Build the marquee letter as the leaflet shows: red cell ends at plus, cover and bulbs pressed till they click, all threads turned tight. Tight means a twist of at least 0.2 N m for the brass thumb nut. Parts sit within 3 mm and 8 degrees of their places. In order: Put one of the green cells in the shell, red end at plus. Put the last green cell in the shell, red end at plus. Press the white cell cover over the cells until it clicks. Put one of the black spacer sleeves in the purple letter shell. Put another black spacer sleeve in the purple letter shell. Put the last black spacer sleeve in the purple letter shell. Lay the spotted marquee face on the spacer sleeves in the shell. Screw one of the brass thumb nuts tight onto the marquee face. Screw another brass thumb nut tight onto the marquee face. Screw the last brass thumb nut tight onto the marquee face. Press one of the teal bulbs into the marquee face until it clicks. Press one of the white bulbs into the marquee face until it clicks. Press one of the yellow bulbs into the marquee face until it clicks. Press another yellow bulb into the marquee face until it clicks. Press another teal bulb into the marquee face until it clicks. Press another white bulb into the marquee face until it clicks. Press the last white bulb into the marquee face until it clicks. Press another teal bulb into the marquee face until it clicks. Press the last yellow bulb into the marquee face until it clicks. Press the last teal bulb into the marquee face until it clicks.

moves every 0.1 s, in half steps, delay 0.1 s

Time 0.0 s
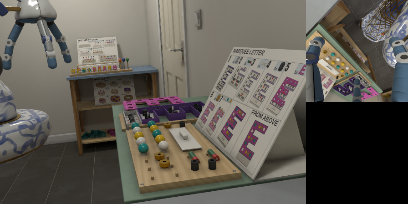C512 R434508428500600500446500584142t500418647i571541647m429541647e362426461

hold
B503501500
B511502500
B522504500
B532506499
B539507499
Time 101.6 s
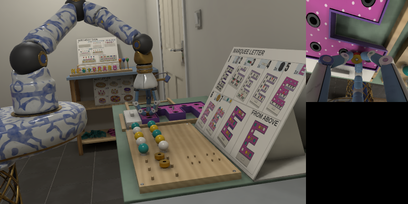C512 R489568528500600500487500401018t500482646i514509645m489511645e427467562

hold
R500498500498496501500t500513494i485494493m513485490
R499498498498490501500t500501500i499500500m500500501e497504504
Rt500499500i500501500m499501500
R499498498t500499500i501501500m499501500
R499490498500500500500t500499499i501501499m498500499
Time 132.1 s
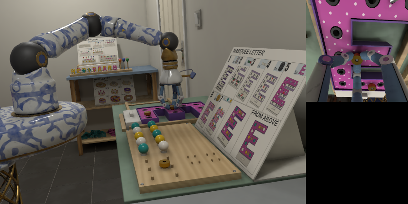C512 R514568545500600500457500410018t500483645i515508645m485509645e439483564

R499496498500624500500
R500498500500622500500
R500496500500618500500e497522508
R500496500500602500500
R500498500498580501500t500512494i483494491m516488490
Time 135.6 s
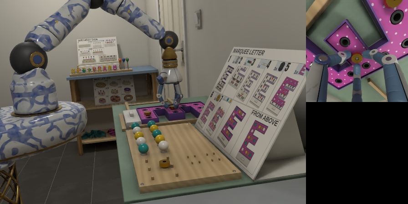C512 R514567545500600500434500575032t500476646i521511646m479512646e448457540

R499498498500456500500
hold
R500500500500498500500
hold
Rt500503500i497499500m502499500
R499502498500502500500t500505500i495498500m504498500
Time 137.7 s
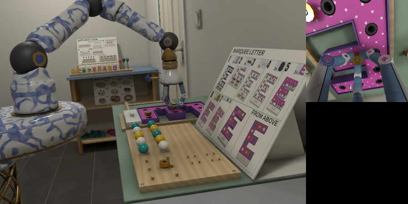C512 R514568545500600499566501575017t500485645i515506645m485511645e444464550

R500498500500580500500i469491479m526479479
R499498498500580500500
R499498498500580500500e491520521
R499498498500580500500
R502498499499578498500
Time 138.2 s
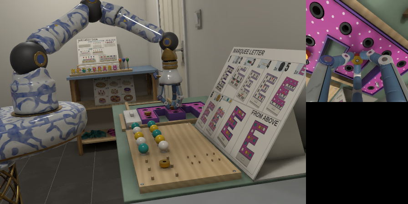C512 R514568545500600500599501511017t500485645i515507645m484510645e442469555

R501498497500580500500
R499496498500580500500i469491479e494520514
R499498498500580500500
R499498498499578498500
R499496498500578500500
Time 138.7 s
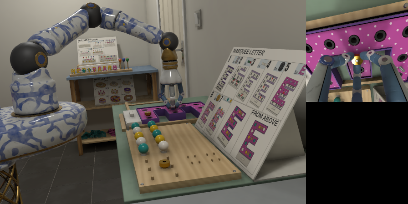C512 R514568545500600500582500443017t500485645i514507645m484510646e440474559

R499496498500580500500e494520514
R499498498500580500500
R499498498500578500500
R499496498500580500500
R499496498499580498500i468492479m527479479e495520512
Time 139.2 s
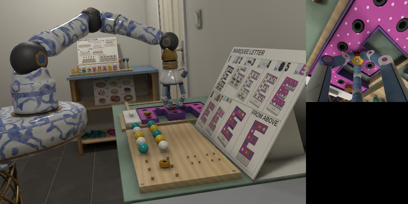C512 R514568545499600500524500403017t500485645i514507645m484510645e440478562

R499496498499580498500
R497498499500582500500
R497498499500578500500t500521488i467495479m526476478e497516508
R497496499500558500500
R497496499500538500500i465498479m523472477
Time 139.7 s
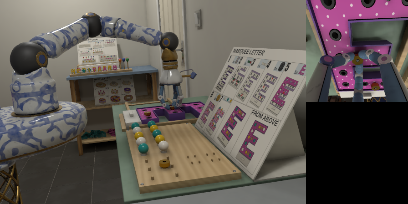C512 R514568545500600499455499410017t500485645i516503645m487514645e439483565

R499500498500490500500
Rt501520488i464500479m521470478
hold
R498498501
Rt501520488i465501479m522471478
R498498501500504500500
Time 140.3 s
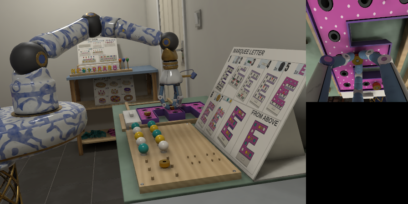C512 R514568545500600499457499410017t500485645i515504645m486513645e439483565

R498498501500510500500t501520489i465501479m522470478
R498498501500514500500
R498498501500516500500t501519489i464502479m521469477
R498498501500514500500
hold
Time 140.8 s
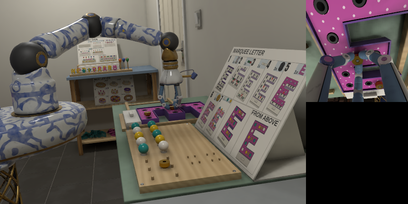C512 R514568545500600499448499414017t500485645i515505645m486513645e439483565

Rt501520488i465503479m521468477
Rt501520489m521467477
Rt501520489
R498498501500500500500t501513493i475497487m519479485
R500498500500494500500t500503499i494500498m504494498e501504502
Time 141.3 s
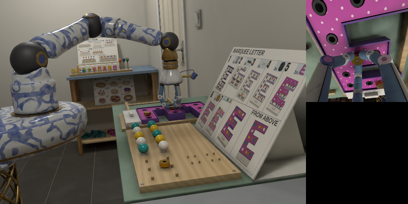C512 R514568545500600499447499415017t500485645i515505645m485513646e439483565

R500498500500490500500t500499500i501500500m500501500e501504502
Ri501501500m499501500
R500496500t500498499i501502499m499500499
R499488498500500500500t500498499i501502499m498500499
R498476492500496500500t500498500i502502500m498500500
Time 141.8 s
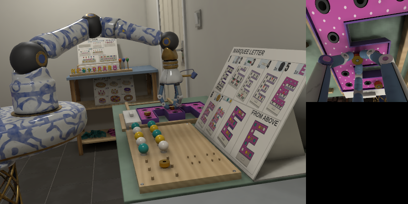C512 R514567545500600499451499413023t500482645i517506645m483515646e439484565

R498462474500490500500t500494501i505505501m495501501
R495456451500480500500t500494501i504505501m496499501
R490468421500466500500t500495501i503505501
R487486398501454502500t500497501e523468470
R487496380501446502500m499499500e532472463
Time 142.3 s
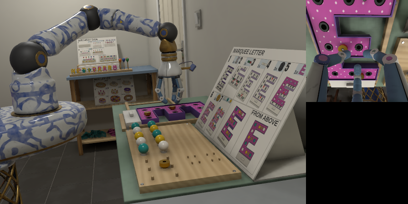C512 R513559532500600500469500405033t500476646i522512646m479514646e439476561

R487498371498444501500
R485498368498442501500
R485500368500442500500
R485500368500442500500e547474435
R484500371497442499500e546480433
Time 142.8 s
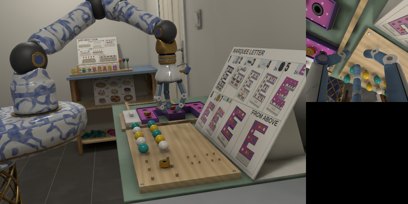C512 R509559498500600501520501402035t500475647i522512646m478513646e450467548

R484498371497442499500e545482427
R485498368498442501500
R486500370498442501500
R486500370498442501500
R484498371499444498500e534494405
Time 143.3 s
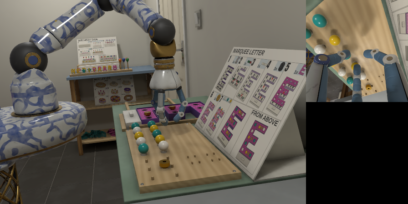C512 R505559464500600500567500426035t500475647i522512646m478513646e462462526

R484500371499444498500e530502403
R485508372500442500500e528508399
R486516374498444501500e525516397
R486524383497450499500e519520404
R488526405499458498500e514522418
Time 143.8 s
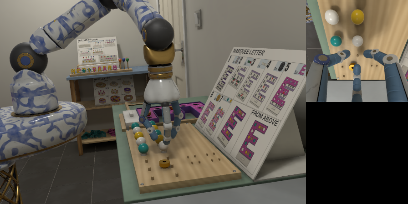C512 R501561430499600501595501468035t500475647i522512646m478513646e470463499

R492520437499470498500
R496514462499482498500
R499506485
hold
hold
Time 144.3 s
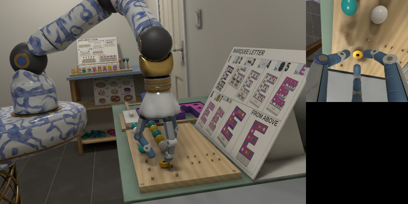C512 R500565418500600501599500487035t500475647i522512646m478513646e472467485

hold
hold
R502506499498500501500
R504514498
R502520499500498500500
R500520500t500503500i498499500m502499500
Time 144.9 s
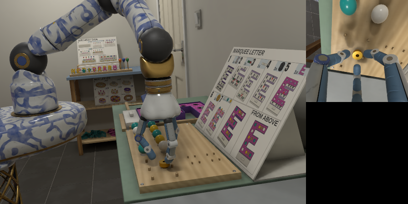C512 R500567418500600500599500487035t500475647i522512646m478513646e473468485

R500516500t500505500i496498500m504498500
R501512502t500505500
R501508502t500505500i496498500m504497500
R500502500t500504500i496498500m504497500
Rt500502499i497498499m503498499
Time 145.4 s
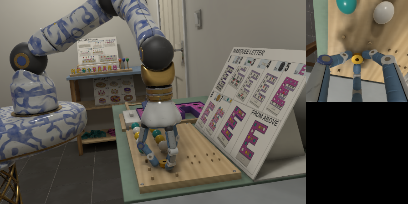C512 R500571418500600500599500488024t500481647i518510646m482510647e473470484

Rt500506498i493496497m507496497
R500500500t500509496i489494494m511494494
R500498500t500509496i489494494m511493494
R501488502
R501472506500498500500
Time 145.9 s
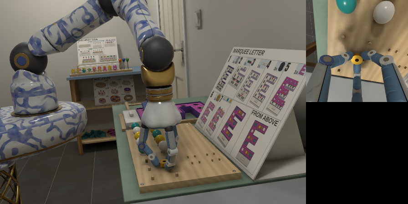C512 R500571418500600500599500488020t500482646i515509646m484509646e473470484

R502456521500486500500
R507444544500472500500i491493495e480462540
R512452575500454500500
R516466603500438500500
R516482620501426502500
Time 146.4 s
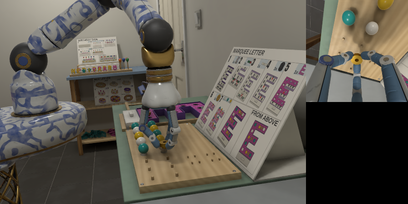C512 R502560427500600500600500507020t500482646i515509645m484509646e469462492

R515494628499420503500
R516500634501416502500e461466563
R518500633501418502500e463472558
R519500630501418502500e464476548
R522500633501416502500e466480543
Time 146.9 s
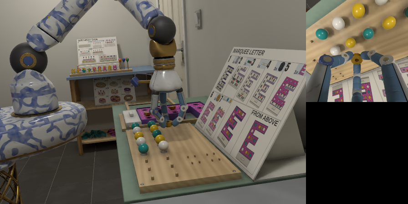C512 R507558463500600499565501576020t500482646i516509645m484509646e456449511

R526500631500418500500e473488539
R531500628502418499500e480494535
R538500627503416501500
R546500625501416502500
R553500619500418500500
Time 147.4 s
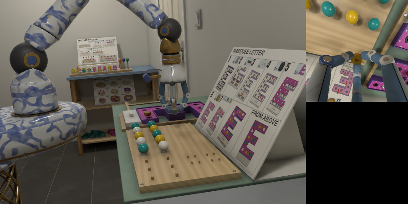C512 R513558494500600500501500600020t500482646i516509645m484509646e452448519

R560500618502418499500
R570502612502418499500e531542524
R577504604502422499500e542556523
R579514590502430499500e547566516
R572520573502442499500
